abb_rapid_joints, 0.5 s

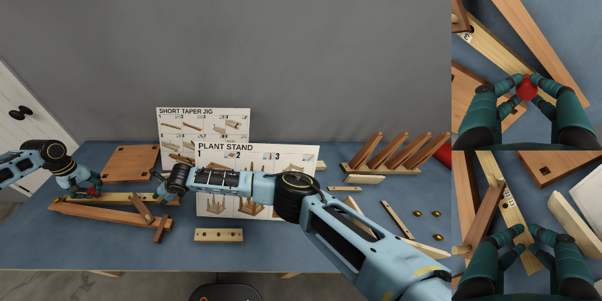R joints 65 -10 -92 67 55 -49 109, 448 245 61, 25 52 -82, 90 -43 1, 5, tips 19 -11 131, 19 10 131, -19 11 131, -19 -11 131. L joints 79 79 -95 80 91 -74 -48, 444 520 81, 0 0 -100, -65 76 0, 8, tips 19 12 131, 19 -13 130, -19 -14 130, -19 13 130. Torso joints 734. Base. Head 0 45. Camera 132 1 617, 71 0 -71, 0 -100 0
T_ROB_R: MoveAbsJ [65.0,-10.1,-91.7,67.0,55.1,-49.3,108.8], vmax, fine, tool0;
T_ROB_R: g_MoveTo 5.2;
T_ROB_R: Set_thumb [18.8,-11.0,131.2];
T_ROB_R: Set_index [18.6,10.4,130.9];
T_ROB_R: Set_middle [-18.6,11.0,131.1];
T_ROB_R: Set_ring [-18.6,-10.6,131.0];
T_ROB_L: MoveAbsJ [79.3,78.5,-95.1,80.0,90.7,-74.2,-47.7], vmax, fine, tool0;
T_ROB_L: g_MoveTo 8.4;
T_ROB_L: Set_thumb [18.6,11.6,130.5];
T_ROB_L: Set_index [18.6,-13.0,130.1];
T_ROB_L: Set_middle [-18.6,-13.6,130.2];
T_ROB_L: Set_ring [-18.6,13.3,130.2];
Set_torso [733.8];
Set_base [0.0,0.0,0.0];
Set_head [-0.1,45.1];

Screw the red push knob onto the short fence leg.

T_ROB_R: MoveAbsJ [64.4,-10.4,-92.0,66.0,55.3,-48.7,108.3], vmax, fine, tool0;
T_ROB_R: Set_thumb [18.8,-11.2,131.3];
T_ROB_R: Set_index [18.6,10.7,131.0];
T_ROB_R: Set_middle [-18.6,10.1,131.4];
T_ROB_R: Set_ring [-18.6,-14.7,132.9];
T_ROB_L: MoveAbsJ [76.7,77.9,-92.5,79.6,90.0,-74.4,-116.4], vmax, fine, tool0;
T_ROB_L: g_MoveTo 0.0;
T_ROB_L: Set_thumb [17.2,3.7,127.6];
T_ROB_L: Set_index [22.6,-1.4,125.3];
T_ROB_L: Set_middle [-14.6,0.3,125.1];
T_ROB_L: Set_ring [-14.6,1.0,125.2];
Set_head [-0.2,45.0];
